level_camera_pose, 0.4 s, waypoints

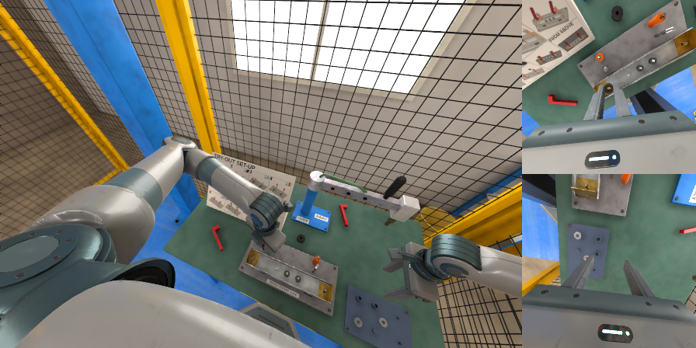R 416 655 126, -1 100 0, 40 0 92, 72. L 11 646 236, 0 100 1, 69 1 -72, 21. Base. Camera 1667, 0 73 68, 100 0 0
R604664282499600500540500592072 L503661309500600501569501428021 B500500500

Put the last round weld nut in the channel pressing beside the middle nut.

L514673298500600501569500428000
